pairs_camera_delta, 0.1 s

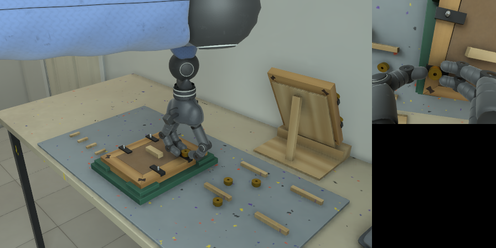R 0 88 1069, 2 90 44, -77 -27 58, 22, tips 0 -23 159, 15 21 160, -15 22 160. Base. Camera 614, -1 -90 -44

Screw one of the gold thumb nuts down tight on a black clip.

position x=+1 y=-1 z=+0 rotation rx=-0.3 ry=-22.5 rz=-11.0 grip=-1 thumb thumb_x=+0 thumb_y=+0 thumb_z=+0 index index_x=+0 index_y=-1 index_z=+0 middle middle_x=+0 middle_y=+0 middle_z=+0 | base forward=+0 left=+0 turn_left=+0.0
